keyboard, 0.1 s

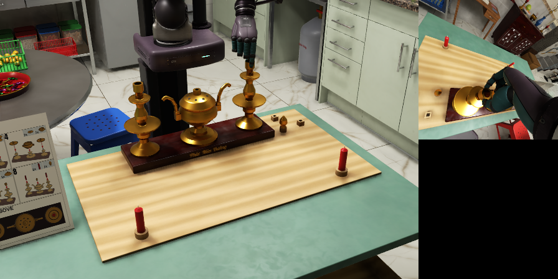R 110 549 1417, 0 100 0, -6 0 -100, 13, tips 10 26 125, 19 64 125, 6 45 69, -10 42 62, -21 40 56. Base. Camera 809, -1 50 86, 100 3 0

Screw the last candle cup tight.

> x13
